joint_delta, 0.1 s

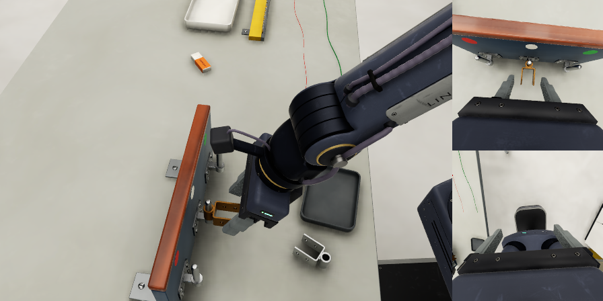R joints -54 26 -11 70 -10 98 43, 376 19 1175, 0 0 -100, 0 -100 0, 110. L joints 66 -9 -25 124 7 19 -20, 64 582 932, 8 42 -90, 98 -19 0, 56. Torso joints 479. Camera -222 603 1444, 61 -2 -79, -4 -100 -1

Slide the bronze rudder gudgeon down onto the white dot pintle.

L543417555498423582571500
